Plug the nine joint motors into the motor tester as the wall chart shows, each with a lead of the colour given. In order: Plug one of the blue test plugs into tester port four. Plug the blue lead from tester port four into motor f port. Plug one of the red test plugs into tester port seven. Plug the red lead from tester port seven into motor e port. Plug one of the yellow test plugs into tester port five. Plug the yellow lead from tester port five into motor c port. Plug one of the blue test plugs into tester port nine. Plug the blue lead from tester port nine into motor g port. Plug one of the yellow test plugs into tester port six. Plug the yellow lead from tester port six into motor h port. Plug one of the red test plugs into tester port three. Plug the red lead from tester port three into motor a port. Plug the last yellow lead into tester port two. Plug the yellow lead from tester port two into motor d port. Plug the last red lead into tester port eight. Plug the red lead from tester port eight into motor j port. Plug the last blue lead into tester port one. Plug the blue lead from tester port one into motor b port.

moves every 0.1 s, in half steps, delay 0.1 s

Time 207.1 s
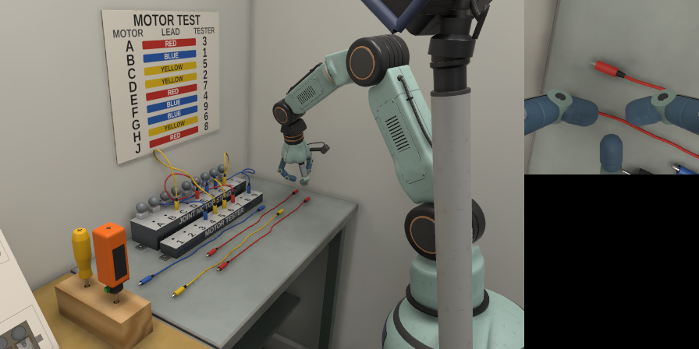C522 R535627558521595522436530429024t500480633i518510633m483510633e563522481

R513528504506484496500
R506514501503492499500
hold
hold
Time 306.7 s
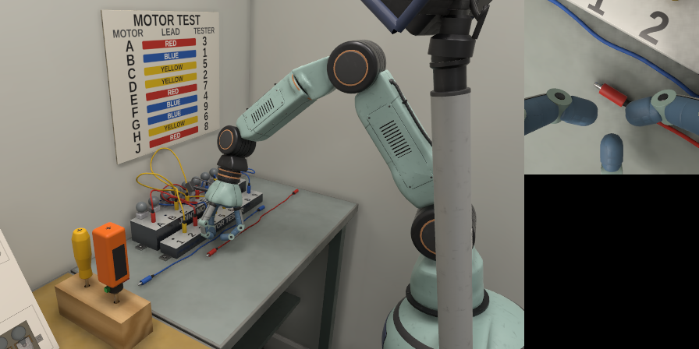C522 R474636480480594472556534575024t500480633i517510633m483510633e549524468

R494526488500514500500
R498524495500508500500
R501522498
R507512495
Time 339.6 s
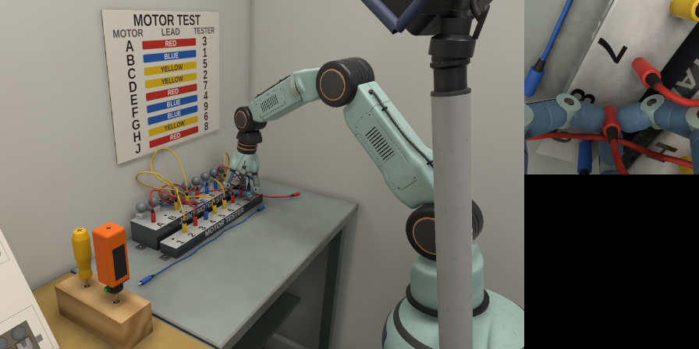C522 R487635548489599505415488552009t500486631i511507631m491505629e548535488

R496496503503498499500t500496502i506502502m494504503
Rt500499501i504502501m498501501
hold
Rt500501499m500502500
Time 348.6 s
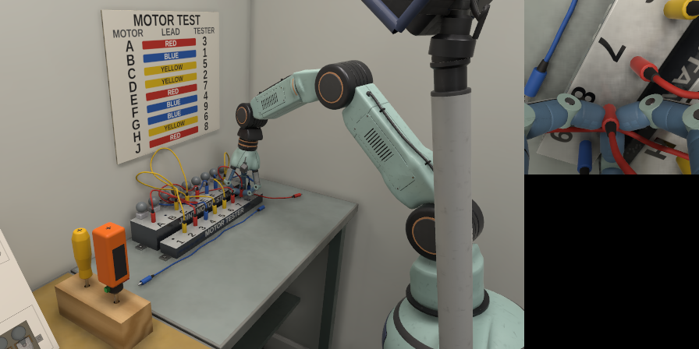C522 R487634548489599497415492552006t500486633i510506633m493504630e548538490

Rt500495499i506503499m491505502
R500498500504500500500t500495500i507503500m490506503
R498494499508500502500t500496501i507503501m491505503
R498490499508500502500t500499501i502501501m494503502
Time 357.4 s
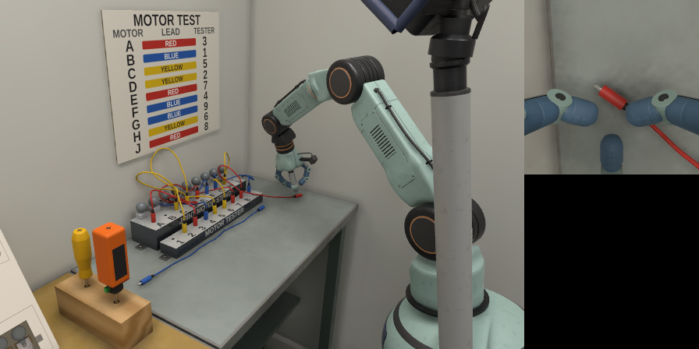C522 R534638569530594517418534454024t500480633i517510632m483510633e554536495

R507530503
R503526499
R500516500
R500506500
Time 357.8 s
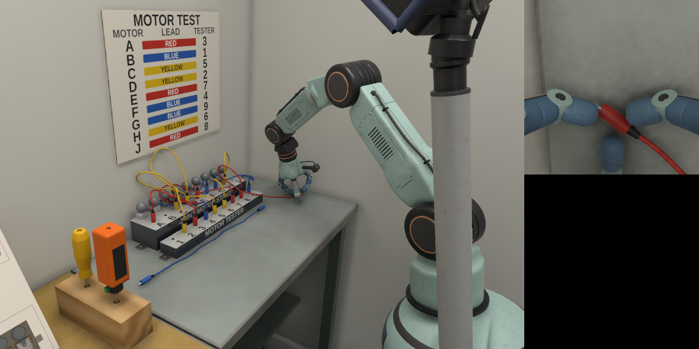C522 R535644570530594517418534454024t500480633i517510632m483510633e554538497

hold
hold
hold
Rt500505500i496498500m504498500
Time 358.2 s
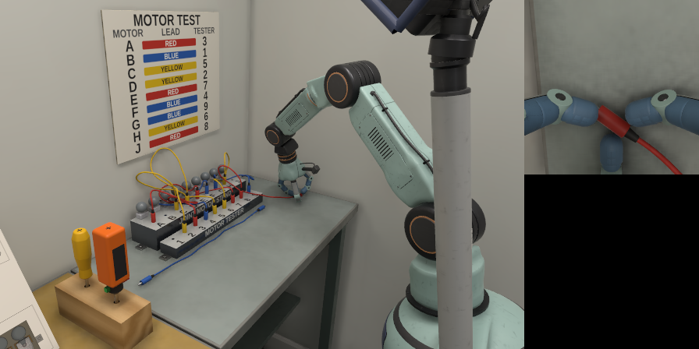C522 R535645570529594517418534454023t500480633i517510632m483509632e554538497

hold
Rt500499500i496498500m504498500
Ri496498500m504498500
Ri496498500m504498500
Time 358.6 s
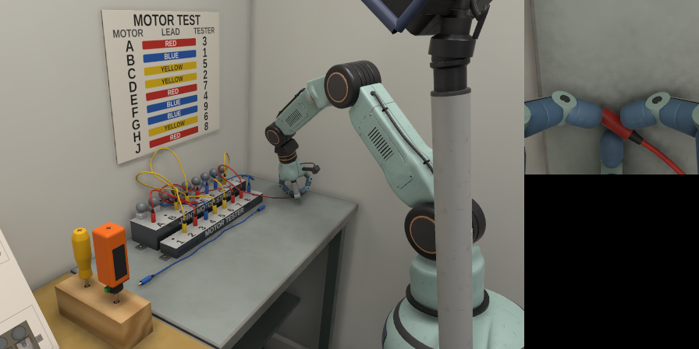C522 R535645570530594517418534454016t500481632i513507632m488507633e554538497

Rt500501500i500499500m501500500
Rt500507497i493496495m507496495
Rt500512493i486493488m514493488
Rt500514491i482490484m518490484
hold
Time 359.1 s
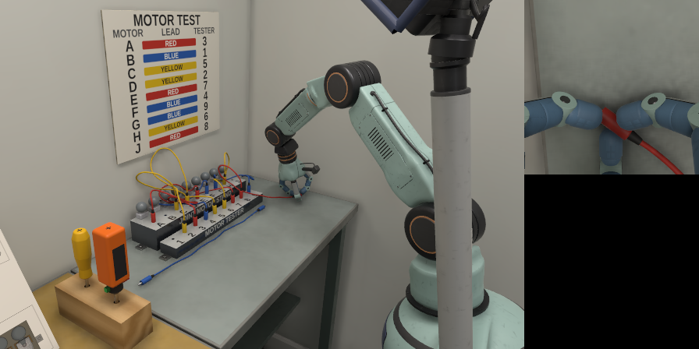C522 R535645570530594517418534454012t500484631i512506632m489506632e554538497

hold
hold
hold
hold
R500496500
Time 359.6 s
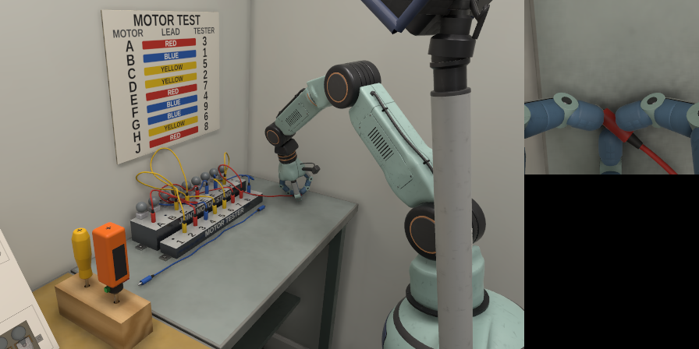C522 R535645570530594517418534454011t500485631i511506631m489505631e554538497

R500486500
R500468500
R500454500
R500458500
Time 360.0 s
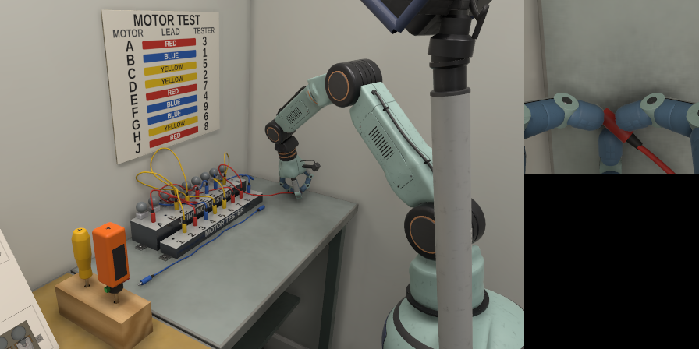C522 R535641570530594517418534454011t500485631i511506631m489505631e555537496

R500478500
Ri482492486m518492485
hold
hold
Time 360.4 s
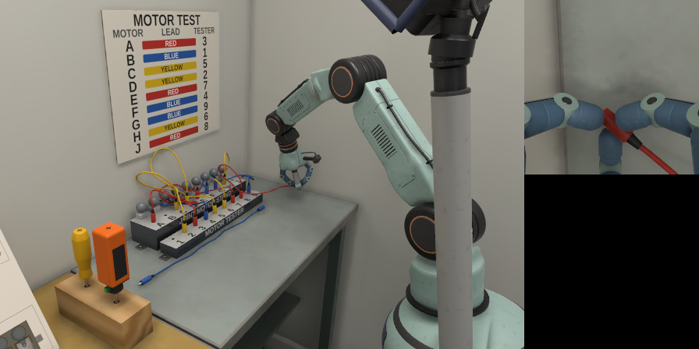C522 R535636570530594517418534454010t500485631i511506631m489506631e556535494

Rt500507506i488494491m512494491
hold
hold
Rt500505501i487496491m513496491
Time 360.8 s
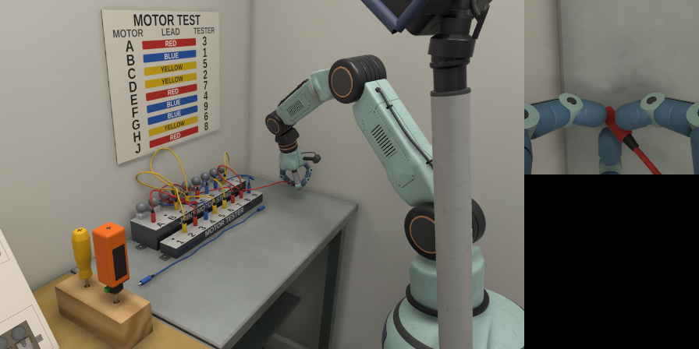C522 R535636570530594517418534454009t500488637i512505632m489505632e556535494

Rt500506500
Rt500506501
hold
hold
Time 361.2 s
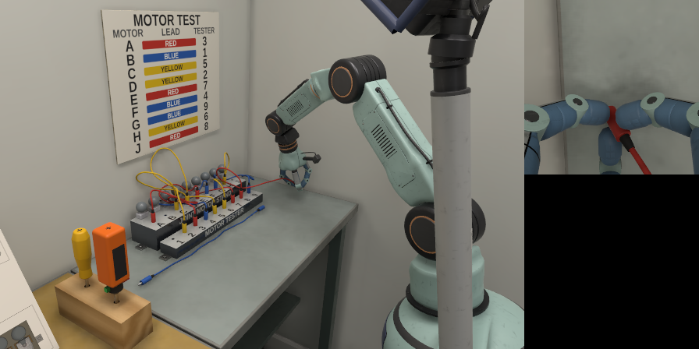C522 R535636570530594517418534454008t500490640i512506632m488505632e556535494

hold
hold
R491488500499506502500
R482476500497512507500
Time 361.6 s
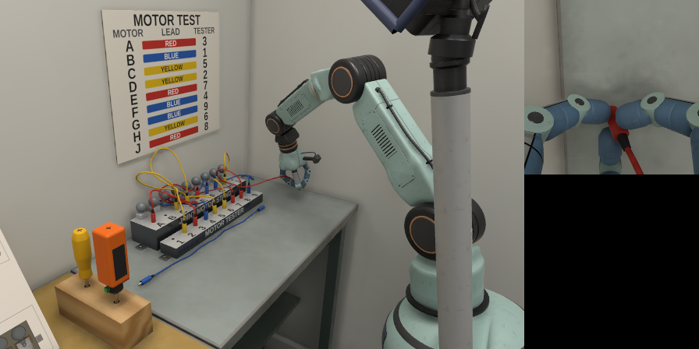C522 R535636570530594517418534454008t500490641i512506632m488505632e556535494

R470462499494520513500
R461452499494528517500
R456446499493530519500
R457446497493532519500
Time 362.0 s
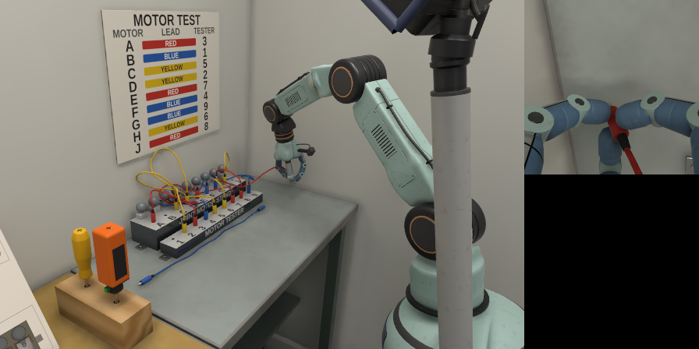C522 R529628569523597510410525466008t500490642i512506632m488505632e556535495

R455450496495532520500
R452452495497532521500
R449454491499532521500
R447456490499530521500
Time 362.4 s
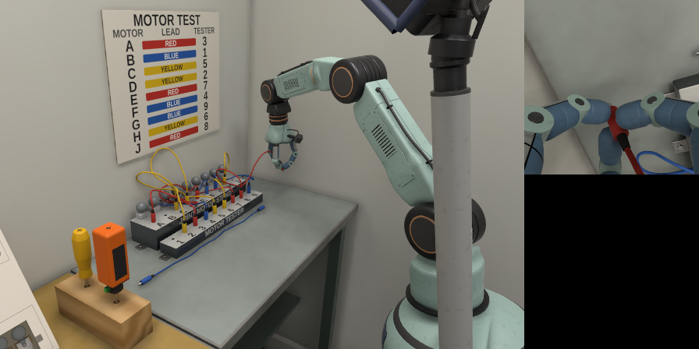C522 R518617568510599502401510488008t500490642i512506632m488505632e556535495

R446460488499530521500
R444462487501532521500
R442462486503532521500
R442466486503532521500
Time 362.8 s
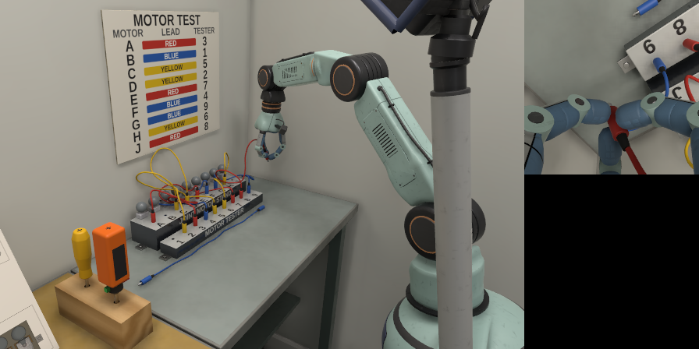C522 R506608565495600501401495512008t500490642i512506632m488505632e556533493

R441476489506532520500
R438486495506532520500
R437502501507530519500
R440518505509528518500
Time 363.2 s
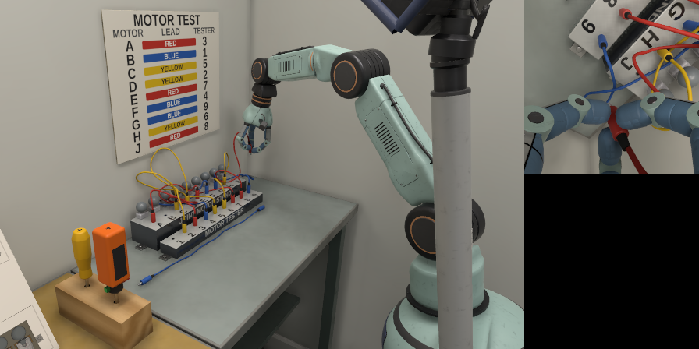C522 R492602563481598508409479535008t500490642i512506632m488505632e556531489

R453534506507522512500
R466544506505514509500
R481550507
R491550505
